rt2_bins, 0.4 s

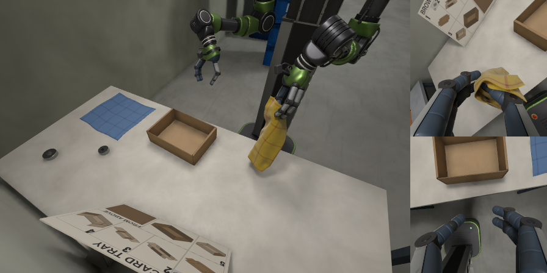R 410 -280 202, 34 0 -94, 0 -100 0, 48, tips 0 -33 146, 12 33 147, -12 32 147. L 551 99 284, 64 0 -77, -58 -65 -49, 0, tips 0 8 146, 12 -5 147, -12 -4 148. Base. Camera 1056 158 693, -54 -37 -76, -56 83 -2

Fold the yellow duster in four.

0 128 128 128 128 128 128 157 128 128 128 128 128 128 128 128 128 131 115 145 106 161 166 255 128 128 128 128 128 128 128 128 128 128 128 128
